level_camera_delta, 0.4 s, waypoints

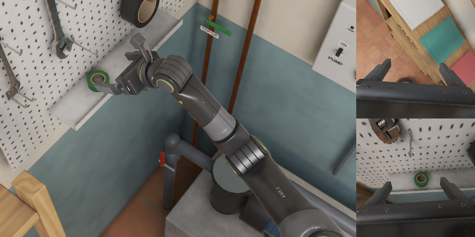R -105 1001 764, -67 59 46, 57 0 82, 110. L -431 856 -234, -39 92 11, -17 -19 97, 110. Camera 2366, 4 85 53, 100 -5 0

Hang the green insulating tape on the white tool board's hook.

R495500503502500501500 L501499500
